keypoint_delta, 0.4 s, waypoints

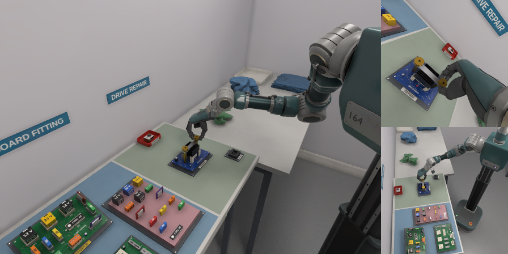R 34 580 847, 0 100 0, -93 0 37, 18, tips 17 31 124, 25 63 126, 7 65 125, -10 43 56, -22 42 51. Base. Camera 681, 0 53 85, 100 -1 0

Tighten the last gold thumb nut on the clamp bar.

R498500501471499494531499511t500517495i498491497m500493497r500500500l501499500 B500500500
